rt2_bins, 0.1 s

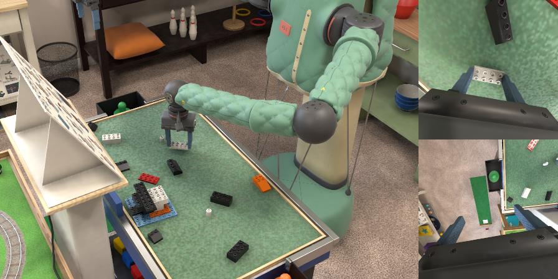R 774 -411 370, 0 0 -100, 0 100 0, 110. L 690 20 45, 0 0 -100, 71 -71 0, 63. Base. Camera 1488 1254 1198, -48 -63 -61, -80 60 1

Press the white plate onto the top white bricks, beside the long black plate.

0 128 128 128 128 128 128 0 137 136 134 128 128 116 132 128 128 128
